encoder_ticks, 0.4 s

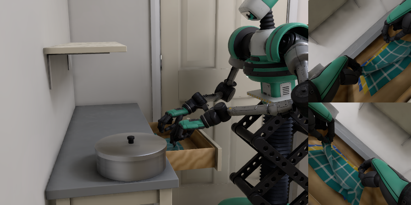R joints 17 24 -46 108 -18 -49 50, 507 -27 762, 40 10 -91, 89 21 41, 1, tips 20 66 111, 21 82 126, 4 83 125, -10 42 60, -22 41 54. L joints 31 58 -61 116 -12 -42 74, 502 157 769, 39 -8 -92, -89 22 -40, 0, tips 22 -63 113, 20 -76 128, 4 -64 125, -10 -40 66, -21 -39 60. Torso joints 235. Base. Camera 801 1386 1211, -16 -97 -21, -99 16 -2
2244,2324,1530,3281,1840,1488,2612,1,20,66,111,21,82,126,4,83,125,-10,42,60,-22,41,54,2402,2702,1360,3371,1917,1572,2890,0,22,-63,113,20,-76,128,4,-64,125,-10,-40,66,-21,-39,60,235,0,0,2048

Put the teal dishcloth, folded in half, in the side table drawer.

2244,2324,1530,3282,1840,1488,2612,1,20,67,110,21,83,126,4,83,125,-10,42,59,-22,41,55,2402,2702,1359,3371,1917,1571,2890,0,23,-65,112,21,-81,126,4,-71,125,-10,-41,66,-22,-39,60,235,0,0,2048
